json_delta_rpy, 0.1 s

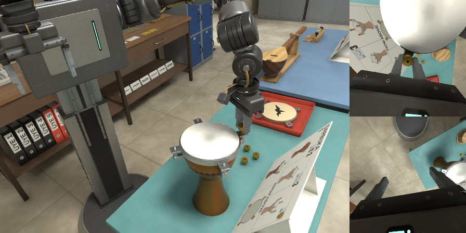R 360 -143 545, 0 0 -100, 0 100 0, 110. L 608 286 310, 0 0 -100, -97 26 0, 25. Base. Camera 989 -205 780, -69 45 -57, 60 79 -10

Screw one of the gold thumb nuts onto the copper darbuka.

{"left": {"rotation": {"roll": 0.0, "pitch": 0.0, "yaw": -0.5}, "grip": 0.37}}
